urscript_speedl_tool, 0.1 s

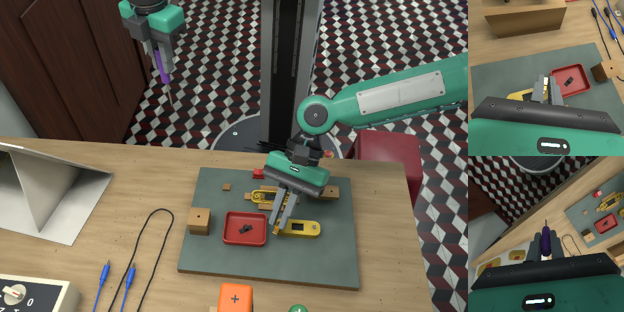R -157 437 605, 0 100 1, 83 0 -55, 16. L 57 626 363, -34 73 -59, -86 1 51, 9. Camera 700, -3 77 64, 100 4 0

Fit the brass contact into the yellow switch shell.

speedl(in_tool([0.000, 0.001, 0.000, 0.00, 0.00, 0.00]), a=5) # right
rq_move(254) # right
speedl(in_tool([-0.048, 0.073, -0.044, -0.94, -0.06, 0.98]), a=5) # left
rq_move(255) # left
